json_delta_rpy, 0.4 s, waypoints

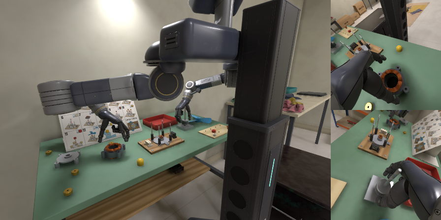R 394 -181 60, -28 0 -96, 10 99 -3, 60, tips 15 9 124, 24 84 126, 6 84 125, -10 40 66, -21 39 59. L 357 305 78, -25 17 -95, 56 83 0, 96, tips 15 12 123, 24 -106 124, 6 -106 126, -10 -40 66, -21 -39 59. Base. Camera -312 503 388, 78 -58 -26, -60 -80 -2

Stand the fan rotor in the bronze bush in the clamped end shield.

{"right": {"position": {"x": -0.2, "y": -0.6, "z": -4.5}, "rotation": {"roll": 0.0, "pitch": -0.1, "yaw": 0.0}, "grip": 0.62, "thumb": {"thumb_x": 0.1, "thumb_y": 0.0, "thumb_z": 0.0}, "index": {"index_x": -0.1, "index_y": 0.9, "index_z": 0.0}, "middle": {"middle_x": 0.0, "middle_y": 0.2, "middle_z": 0.0}, "ring": {"ring_x": -0.1, "ring_y": 0.0, "ring_z": -0.1}, "little": {"little_x": 0.5, "little_y": 0.1, "little_z": -0.2}}, "left": {"position": {"x": -0.1, "y": 0.0, "z": -0.1}, "thumb": {"thumb_x": -0.1, "thumb_y": -0.3, "thumb_z": 0.5}, "index": {"index_x": -0.4, "index_y": -0.2, "index_z": -0.4}, "middle": {"middle_x": 0.0, "middle_y": -0.2, "middle_z": 0.0}, "little": {"little_x": -0.4, "little_y": -0.7, "little_z": -0.6}}, "base": {"forward": -0.2, "left": 0.2, "turn_left": 0.0}}
